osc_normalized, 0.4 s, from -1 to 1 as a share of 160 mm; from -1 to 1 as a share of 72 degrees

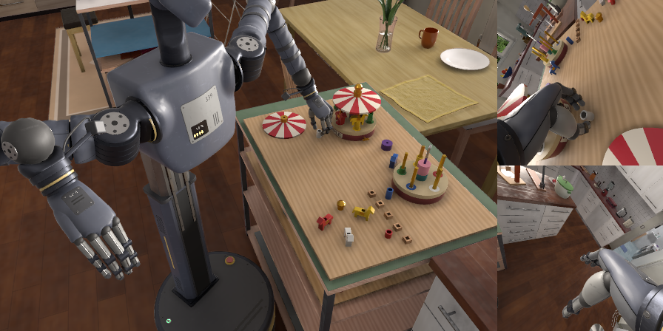R 304 -408 1329, 0 0 -100, 100 0 0, 96, tips 15 -12 123, 21 106 124, 4 106 125, -13 107 122, -28 104 102. L 129 571 910, 2 11 -99, -98 20 0, 32, tips 15 -24 124, 23 -71 125, 6 -70 125, -10 -40 66, -22 -39 59. Base. Camera 796 -569 1903, -51 54 -67, 76 65 -5

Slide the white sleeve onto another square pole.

[0.000, 0.000, 0.000, 0.000, 0.000, 0.000, -1.00, 0.000, 0.000, 0.000, 0.000, 0.000, 0.000, 0.000, 0.000, 0.000, 0.000, 0.000, 0.000, 0.000, 0.000, 0.000, -0.003, 0.000, -0.059, 0.000, 0.000, 0.000, 0.63, 0.001, -0.036, 0.000, 0.000, 0.030, 0.000, 0.000, 0.043, 0.000, 0.000, 0.000, 0.000, 0.000, 0.000, 0.000, 0.000, 0.000, 0.000]
